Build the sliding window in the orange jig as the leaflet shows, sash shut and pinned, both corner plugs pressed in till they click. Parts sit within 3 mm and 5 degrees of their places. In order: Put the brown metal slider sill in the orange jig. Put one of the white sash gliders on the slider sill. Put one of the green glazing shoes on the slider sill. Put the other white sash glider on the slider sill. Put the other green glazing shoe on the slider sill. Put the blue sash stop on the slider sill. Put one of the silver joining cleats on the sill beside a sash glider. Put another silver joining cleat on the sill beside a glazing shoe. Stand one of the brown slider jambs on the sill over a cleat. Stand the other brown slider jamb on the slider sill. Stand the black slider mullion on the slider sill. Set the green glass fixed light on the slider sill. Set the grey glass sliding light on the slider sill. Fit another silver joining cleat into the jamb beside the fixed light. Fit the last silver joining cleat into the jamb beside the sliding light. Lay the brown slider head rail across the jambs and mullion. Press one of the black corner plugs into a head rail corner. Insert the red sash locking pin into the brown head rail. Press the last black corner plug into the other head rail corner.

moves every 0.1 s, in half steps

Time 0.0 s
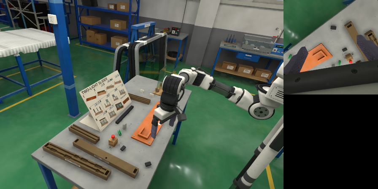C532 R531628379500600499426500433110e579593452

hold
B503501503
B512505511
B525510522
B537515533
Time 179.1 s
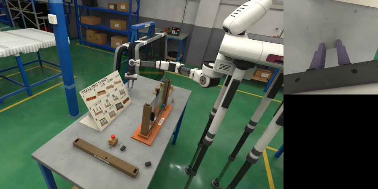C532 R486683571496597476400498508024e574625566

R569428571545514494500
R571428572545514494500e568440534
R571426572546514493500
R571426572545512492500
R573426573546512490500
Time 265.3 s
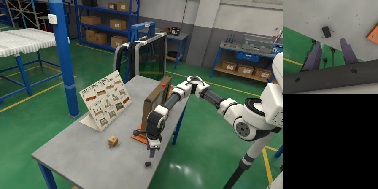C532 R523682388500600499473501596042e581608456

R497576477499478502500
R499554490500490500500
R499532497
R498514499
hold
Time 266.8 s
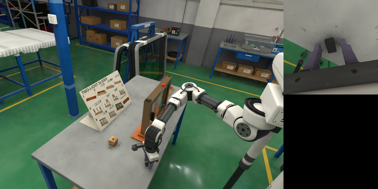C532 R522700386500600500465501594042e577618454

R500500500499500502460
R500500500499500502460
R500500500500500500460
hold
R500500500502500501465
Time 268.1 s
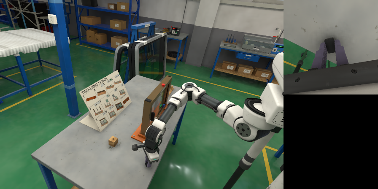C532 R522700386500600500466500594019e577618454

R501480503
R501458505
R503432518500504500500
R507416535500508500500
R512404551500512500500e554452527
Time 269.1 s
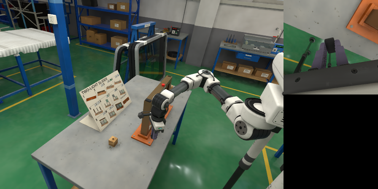C532 R527662405499600500480500598019e598597462

R516404567500514500500
R516402567500514500500
R517402566501516498500e550464502
R517404566499516497500
R518410571500516500500
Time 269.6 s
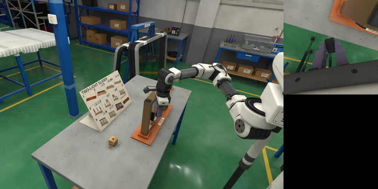C532 R531637422499600500493500600019e612587463

R520416577500516500500
R523426586500516500500
R524438596501516498500
R527456604501516498500
R528470610501516498500
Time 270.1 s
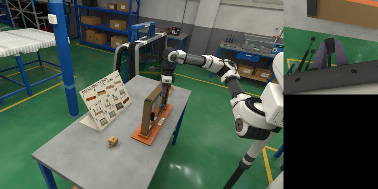C532 R537619445499600499507501600019e624581462

R530484613500516500500
R532494614502516501500
R532500614502514501500
R530502613503514499500
R530502613501516498500
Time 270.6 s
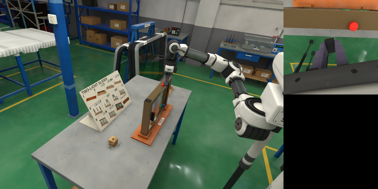C532 R545617474499600499521501598019e632583462

R530502613500516500500
R530500613502514501500
R532502614503514499500
R530502613503514499500
R529502612500514500500
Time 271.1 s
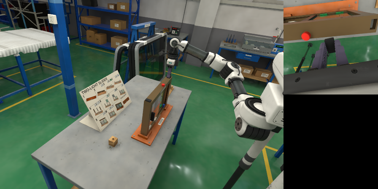C532 R553617503499600499533501594019e630584463

R529506612500516500500
R527514607503514499500
R520526584503510499500
R513536557503506499500
R504532528503504499500
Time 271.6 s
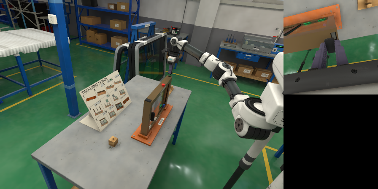C532 R559622526499600499543501590019e620587464

R499522509
R498510499
hold
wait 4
R498500499
hold
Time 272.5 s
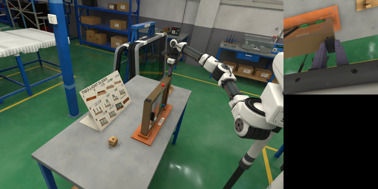C532 R559625527499600500544500590019e620588464

hold
hold
R500506500
R499510502
R501512503
R500510500
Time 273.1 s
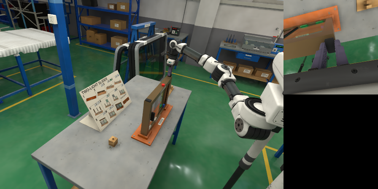C532 R559626528499600500544500590019e620589464

R501510498
R500514500
R500516500
R498520499
R498524499
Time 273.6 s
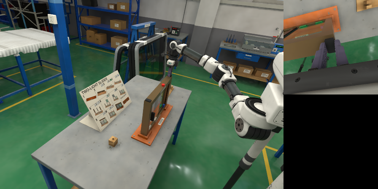C532 R559628527499600501544500590019e621590465

R498526499
hold
hold
R499510502
R499502502
R498500499
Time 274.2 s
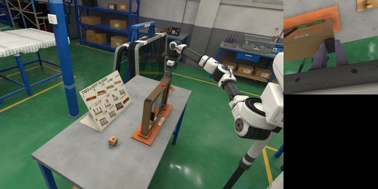C532 R559628528499600500544500590019e621590465

R498500499
hold
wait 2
R500500500500500500512
hold
hold
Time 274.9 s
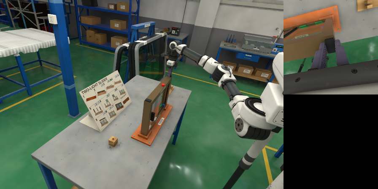C532 R559628528499600500544500590027e621590465

hold
hold
hold
R500490500
R501476498
R506458485
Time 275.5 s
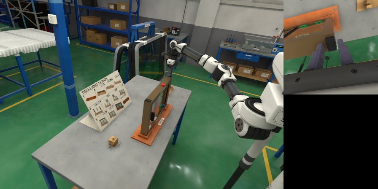C532 R559626527499600500544500590031e621589464

R519446465
R531444444
R539448430
R537458429499500502500
R530470441e557492490
